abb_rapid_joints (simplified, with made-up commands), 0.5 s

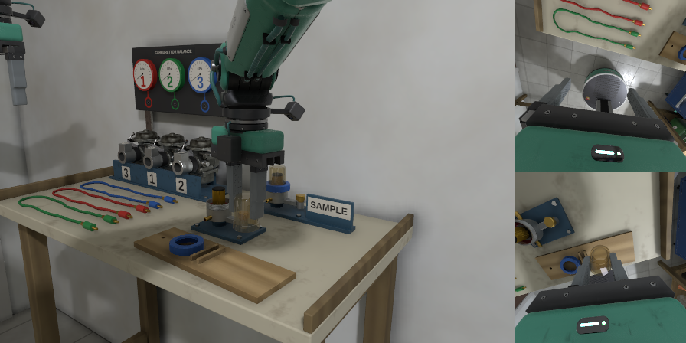R joints 106 45 -120 93 -79 72 57, 627 -289 96, -1 0 -100, -22 -97 0, 37. L joints 101 41 -86 112 -77 97 -108, 511 155 254, -1 0 -100, 0 -100 0, 110. Torso joints 549. Camera 139 -613 296, 82 51 -24, 53 -85 0
T_ROB_R: MoveAbsJ [106.1,44.5,-119.8,93.2,-78.7,71.7,56.7], v10, fine, tool0;
T_ROB_R: g_MoveTo 37.0;
T_ROB_L: MoveAbsJ [101.3,41.4,-86.0,112.3,-77.3,97.1,-107.9], v10, fine, tool0;
T_ROB_L: g_MoveTo 110.0;
Set_torso [549.1];

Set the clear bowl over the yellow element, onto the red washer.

T_ROB_R: MoveAbsJ [104.9,26.7,-115.0,74.0,-71.5,77.0,55.1], v300, fine, tool0;
T_ROB_R: g_MoveTo 33.2;
T_ROB_L: MoveAbsJ [101.3,41.4,-85.9,112.4,-77.3,97.1,-107.8], v10, fine, tool0;
